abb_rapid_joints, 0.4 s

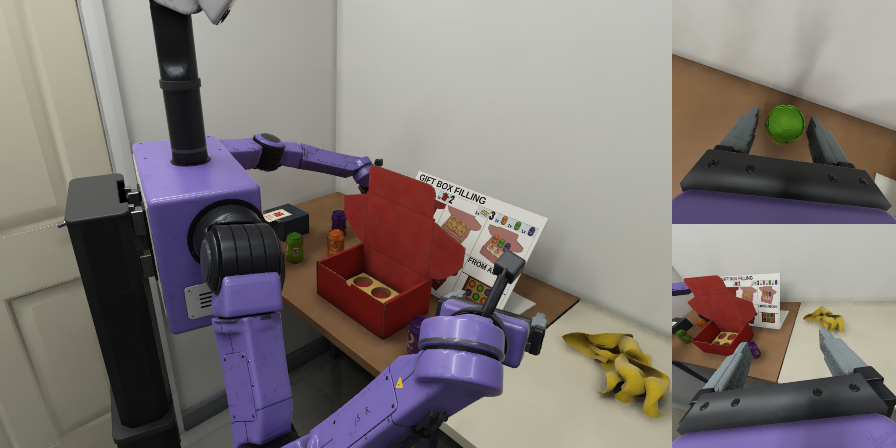R joints -9 31 -112 125 59 120 -75, 361 -458 1191, 78 52 -35, 55 -83 1, 94. L joints 80 38 78 43 58 46 33, 752 464 924, 58 26 -77, 41 -91 0, 68. Torso joints 820. Base. Camera -56 -817 1565, 39 81 -43, 90 -43 1
T_ROB_R: MoveAbsJ [-8.6,31.1,-112.3,124.6,59.3,120.0,-74.7], vmax, fine, tool0;
T_ROB_R: g_MoveTo 94.0;
T_ROB_L: MoveAbsJ [79.9,38.1,77.7,42.5,58.4,45.7,33.0], vmax, fine, tool0;
T_ROB_L: g_MoveTo 68.1;
Set_torso [819.7];
Set_base [0.0,0.0,0.0];

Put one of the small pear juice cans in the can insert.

T_ROB_R: MoveAbsJ [-8.5,31.2,-112.5,124.6,59.3,119.9,-74.6], vmax, fine, tool0;
T_ROB_L: MoveAbsJ [79.1,36.4,78.3,39.3,59.8,45.1,31.1], vmax, fine, tool0;
T_ROB_L: g_MoveTo 41.7;
Set_base [-0.1,0.0,0.0];
